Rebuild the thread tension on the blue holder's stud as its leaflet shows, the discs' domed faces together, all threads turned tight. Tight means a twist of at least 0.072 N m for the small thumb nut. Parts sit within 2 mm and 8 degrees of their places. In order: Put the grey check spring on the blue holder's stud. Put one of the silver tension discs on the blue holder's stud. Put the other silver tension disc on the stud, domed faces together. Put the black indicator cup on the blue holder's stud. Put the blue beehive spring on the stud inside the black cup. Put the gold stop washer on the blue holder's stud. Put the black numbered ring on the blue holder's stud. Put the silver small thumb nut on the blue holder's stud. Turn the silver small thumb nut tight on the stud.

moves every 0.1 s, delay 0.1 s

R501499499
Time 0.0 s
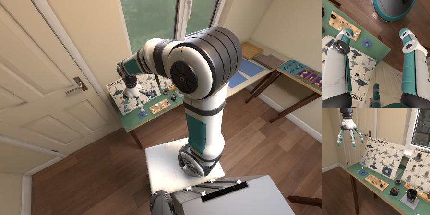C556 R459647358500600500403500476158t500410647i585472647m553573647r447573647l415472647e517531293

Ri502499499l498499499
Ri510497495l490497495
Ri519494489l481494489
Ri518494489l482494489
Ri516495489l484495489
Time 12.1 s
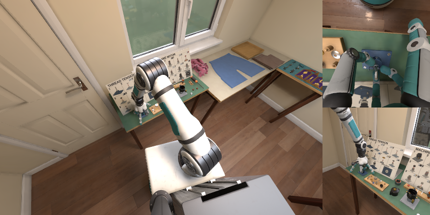C556 R457718378500600500405500533022t500481632i604466636m511515632r488516633l396466636e491570333

Ri506498495l494498495
R501498500i503499497l496499496
R501493500
R501488499500502500500
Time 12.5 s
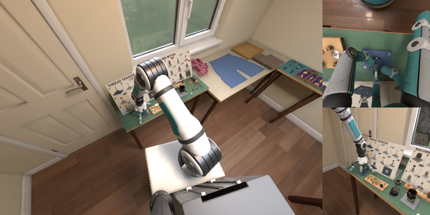C556 R457718378500600500405500533024t500480632i611464631m512516632r488516633l389464630e491570333

R501490499500514500500i503499497l499499499
R501496499500527500500
R501499499500534500500
R501499499500535500500
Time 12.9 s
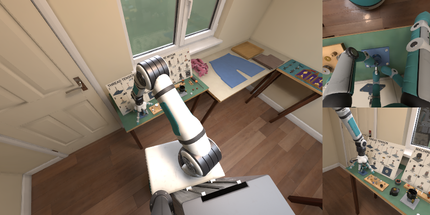C556 R457715378500600500417500556024t500480632i611464631m512516632r488516633l387463629e492568332

R501499499500534500500
R501500499500532500500
R501504500500520500500
R502508500
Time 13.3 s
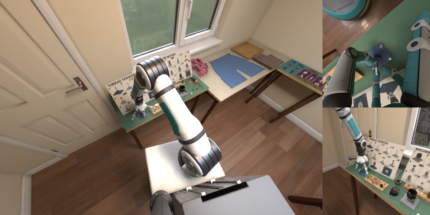C556 R457715378500600500453500588024t500480632i611464631m512516632r488516633l387463629e492568332

R502507499500501501500
R501502499
hold
hold
hold
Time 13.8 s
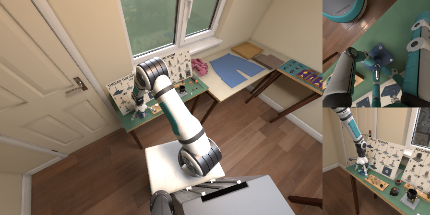C556 R457718378500600500455500589024t500480632i611464631m512516632r488516633l387463629e491570333

R501485500
R503473501
R513470507500504500500
R525478514500509500500
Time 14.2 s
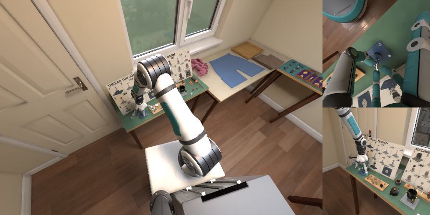C556 R458711378500600500456500590024t500480632i611464631m512516632r488516633l388463629e493566331

R535488521500512500500
R541496524500513499500
R543498526500514499500
R543499526500514500500
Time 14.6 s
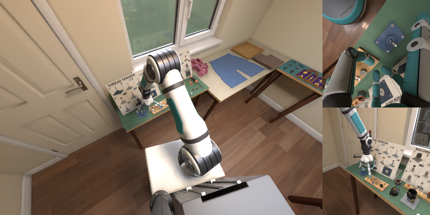C556 R473707388500600500472500596024t500480632i611464631m512516632r488516633l388463629e501562333

R542499525500513500500
R542500525500513500500
R541503524500513500500
R538508522501512500500
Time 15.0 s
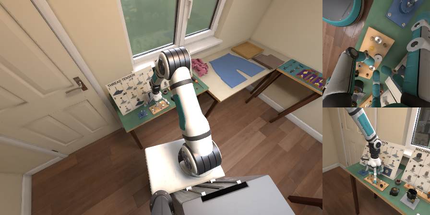C556 R491707399500600500492500600024t500480632i611464631m512516632r488516633l388463629e511564339

R527513516501510499500
R516515509500507499500
R507510503
R502505500501501500500
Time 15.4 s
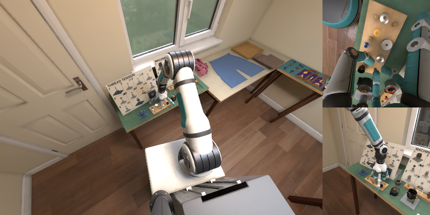C556 R501713405500600499505501600024t500480632i611464631m512516632r488516633l388463629e517569344

hold
hold
hold
R497506503
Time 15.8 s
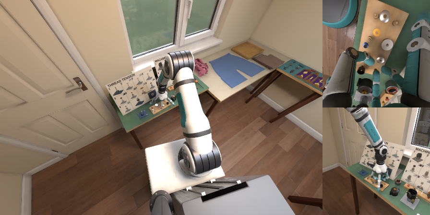C556 R501713405500600500505500600024t500480632i611464631m512516632r488516633l388463629e517570345

R493512505
R495514504
R499511501
R501506499
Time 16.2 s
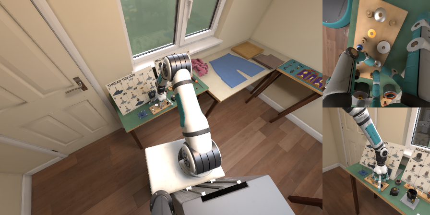C556 R499718407500600500505500600024t500480632i611464631m512516632r488516633l388463629e516574346

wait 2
Rt500501500i502500498m499499500r501498500
Rt500504500m497496500r503496500
Rr503496500
Rt500504501i502499498m497496500r503496500
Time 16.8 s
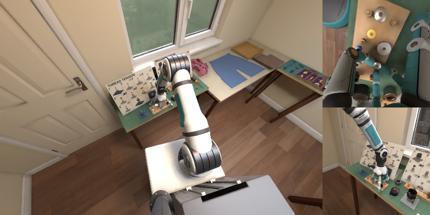C556 R498719406500600500505500600021t500482632i611464631m511515633r489515633l388463629e515575347

Rt500504501m497496500r503496500
Rt500505501m500500499r500500499
Rt500501498m499499498r501499498l500500501
Rt500502497i499500501m498498497r502497497l503501503
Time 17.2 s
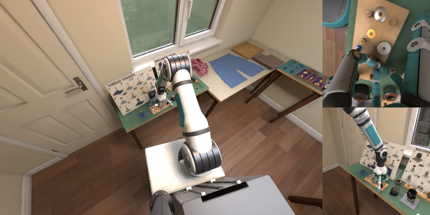C556 R498719407500600500505500600014t500486634i611464631m509512634r491512634l388463629e515575347

Ri496501503r502497498l505502505
Ri495502504l506502505
Ri496502504l506502505
Ri494502505l506502505
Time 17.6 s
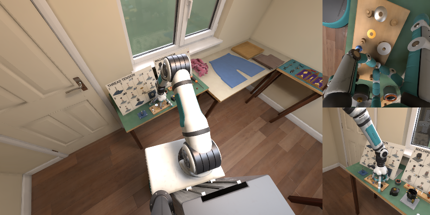C556 R498719406500600500505500600014t500485633i607465634m509513633r491512633l391464633e515575347

Ri494502504l506502505
R501498499i497501502l506502504
R501491499i499500501l503501502
R500483499500498500500i497501502
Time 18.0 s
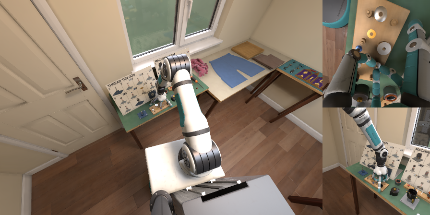C556 R498719406500600500505500600014t500485633i601467639m509513633r491512633l398467638e515575347

R493473494500492500500i497501502l502501501
R485467489500485500500i500500499
R474471481500482500500i499500500
R464480475499480500500
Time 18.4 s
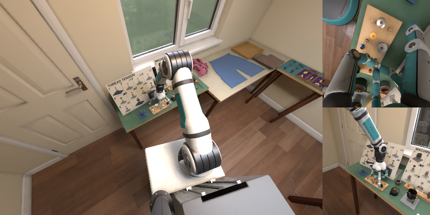C556 R495709404500600501494500600014t500485633i599468640m509512633r491512633l402468640e514567342

R459490471499480500500i497501502
R459495470500480500500
R459498469500479501500
R459498470500479501500
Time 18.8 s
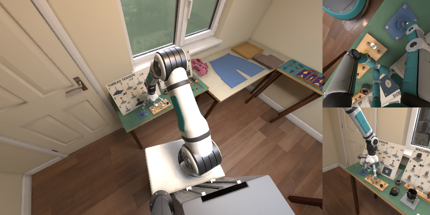C556 R479704393501600500465500594014t500485633i598468640m509512633r491512633l402468640e506562335

R460500472499481500500
R464502474499483500500
R475507481500486501500
R486510488500491501500
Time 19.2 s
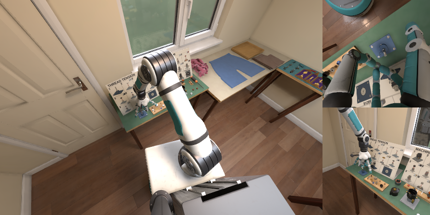C556 R461704381501600500440501580014t500485633i597469641m509512633r491512633l402468640e497561329

R495508495
R499503499500499501500
hold
hold
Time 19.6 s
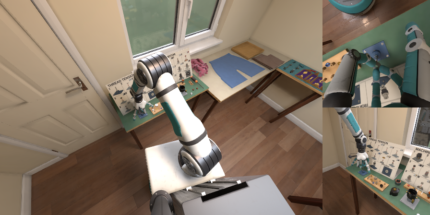C556 R457708378500600500433500574014t500485633i597469641m509512633r491512633l402468640e494563329

R501499499500500500500
R501502499
R501504499
R501504499
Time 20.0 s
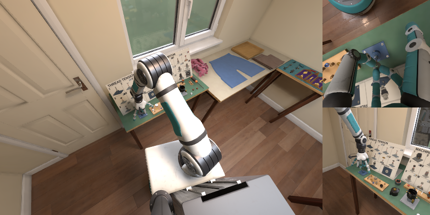C556 R457709378500600500433500574014t500485633i597469641m509512633r491512633l402468640e494564329

R501504500
R501504500
R501505499
R501505499
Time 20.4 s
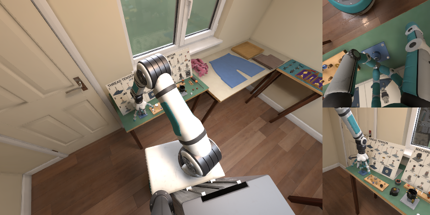C556 R457711378500600500433500574014t500485633i597469641m509512633r491512633l402468640e493565330

R501505499
R501504499
R501504499
R501504499t500501499m499497498r502497498
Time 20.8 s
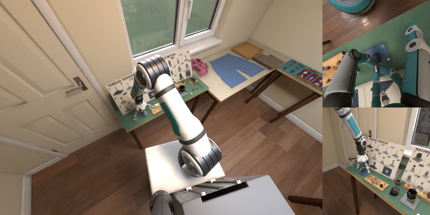C556 R457713378500600500433500574014t500485633i597469641m509512633r491512633l402468640e493567331

R502505499
R501499499
hold
hold
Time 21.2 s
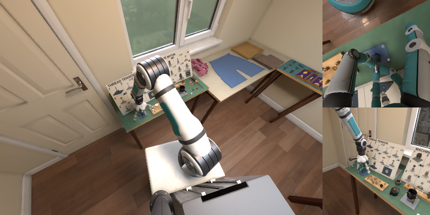C556 R457714378500600500433500574014t500485632i597469641m509512632r491512632l402468640e492568331

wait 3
R502499499
hold
hold
R501500499
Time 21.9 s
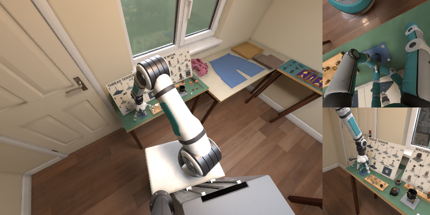C556 R457714378500600500433500574014t500485632i597469641m509512632r492512632l402468640e492568331

hold
R501501499
R502501499
R502503499
R502504499
R501499499
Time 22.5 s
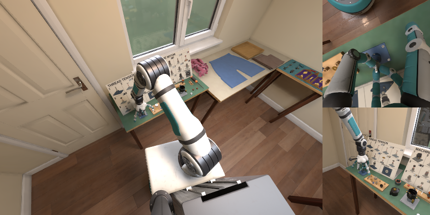C556 R457714379500600500433500574014t500485632i597469641m509512632r492512632l402468640e492568332

R502499499
hold
hold
hold
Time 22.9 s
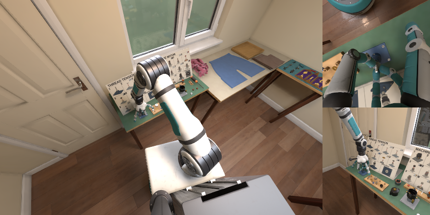C556 R457714379500600500433500574014t500485632i597469641m509512632r492512632l402468640e492568331

hold
hold
hold
R501500498
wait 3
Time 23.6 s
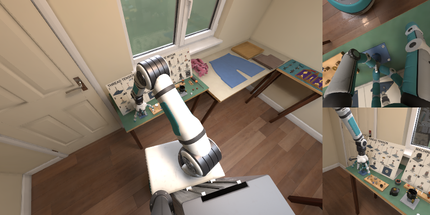C556 R457714378500600500433500574014t500485632i597469641m509512632r492512632l402468640e492568331

hold
hold
R502501498
R502500499
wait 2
R501500499
hold
R501501499
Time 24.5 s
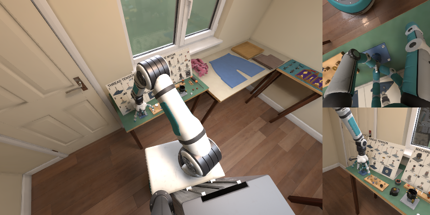C556 R457714378500600500433500574014t500485632i597469641m509512632r492512632l402468640e492568331

Rr500497498
R501500498
hold
hold
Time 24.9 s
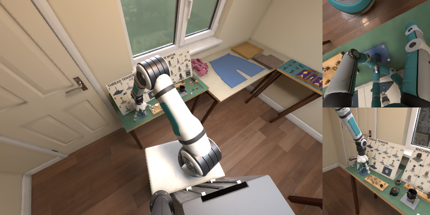C556 R457714378500600500433500574014t500485632i597469641m509512632r491512632l402468640e492568331

hold
R502499499
hold
R501498498
R501499498
R501500498
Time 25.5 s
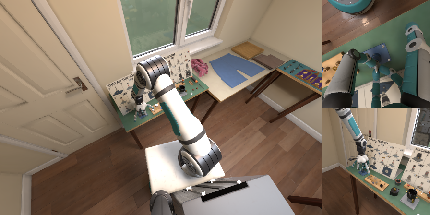C556 R457714378500600500433500574014t500485632i597469641m509512632r491512632l402468640e492567331

R501502499
R502503499
R502505498
R501499500
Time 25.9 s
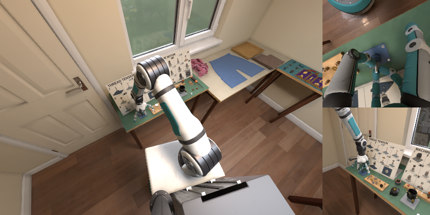C556 R457714379500600500433500574014t500485632i597469641m509512632r491512632l402468640e492568332

R501499499
hold
hold
hold
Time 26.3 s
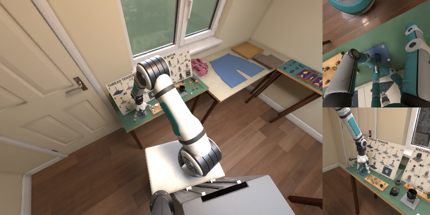C556 R457714378500600500433500574014t500485632i597469641m509512632r491511632l402468640e492568331

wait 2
R502500498
hold
R502501498
hold
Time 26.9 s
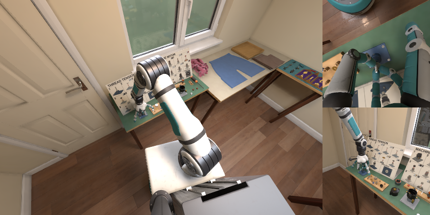C556 R457714378500600500433500574014t500485632i597469641m509512632r491512632l402468640e492568331

hold
R501502499
hold
hold
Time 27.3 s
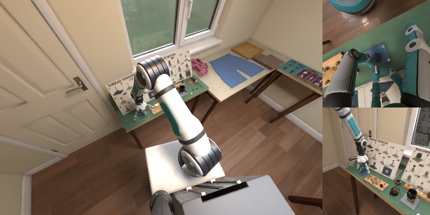C556 R457714379500600500433500574014t500485632i597469641m509512632r491511632l402468640e492568331

hold
R501501499
R502500499
R502499498
hold
R502498498
